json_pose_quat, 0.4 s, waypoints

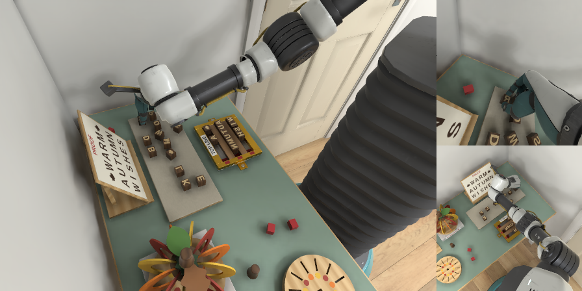R 431 -596 38, 15 -8 -98, -48 -87 0, 7, tips 15 30 124, 16 60 125, 6 44 72, -10 40 63, -21 39 57. Base. Camera 707 -90 597, -50 -38 -78, -68 73 8
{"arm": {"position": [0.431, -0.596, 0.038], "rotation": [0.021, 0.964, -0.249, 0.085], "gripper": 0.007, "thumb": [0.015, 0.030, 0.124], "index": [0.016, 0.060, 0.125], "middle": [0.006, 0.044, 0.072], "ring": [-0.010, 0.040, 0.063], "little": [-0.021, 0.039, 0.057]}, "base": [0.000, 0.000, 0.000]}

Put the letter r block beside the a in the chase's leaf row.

{"arm": {"position": [0.429, -0.592, 0.068], "rotation": [0.020, 0.969, -0.232, 0.085], "gripper": 0.000, "thumb": [0.016, 0.042, 0.120], "index": [0.017, 0.049, 0.122], "middle": [0.006, 0.044, 0.067], "ring": [-0.010, 0.040, 0.059], "little": [-0.020, 0.040, 0.054]}}
